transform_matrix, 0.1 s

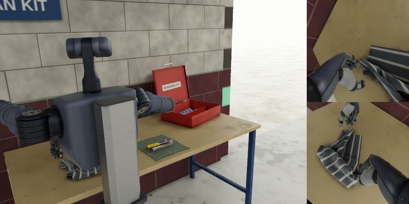R 325 -162 82, -38 25 -89, 92 10 -37, 0, tips 16 41 125, 22 50 125, 8 48 126, -13 47 121, -28 49 109. L 511 12 61, -38 24 -89, -88 21 43, 48, tips 15 -15 124, 21 -78 125, 4 -78 125, -12 -79 121, -28 -81 109. Base. Camera -832 429 697, 74 -62 -25, -65 -76 -4
right matrix: 0.000 0.924 -0.381 0.325 0.962 0.105 0.254 -0.162 0.275 -0.367 -0.889 0.082; gripper: 0.000; thumb: 0.016 0.041 0.125; index: 0.022 0.050 0.125; middle: 0.008 0.048 0.126; ring: -0.013 0.047 0.121; little: -0.028 0.049 0.109
left matrix: -0.294 -0.876 -0.382 0.511 -0.947 0.212 0.243 0.012 -0.132 0.433 -0.892 0.061; gripper: 0.048; thumb: 0.015 -0.015 0.124; index: 0.021 -0.078 0.125; middle: 0.004 -0.078 0.125; ring: -0.012 -0.079 0.121; little: -0.028 -0.081 0.109
base: 0.000 0.000 0.000

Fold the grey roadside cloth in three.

right matrix: 0.000 0.924 -0.381 0.325 0.962 0.105 0.254 -0.162 0.274 -0.367 -0.889 0.083; thumb: 0.019 0.073 0.108; index: 0.019 0.031 0.117; middle: 0.005 0.039 0.121
left matrix: -0.293 -0.875 -0.386 0.511 -0.947 0.212 0.240 0.011 -0.128 0.436 -0.891 0.047; thumb: 0.015 -0.016 0.124; ring: -0.012 -0.078 0.121
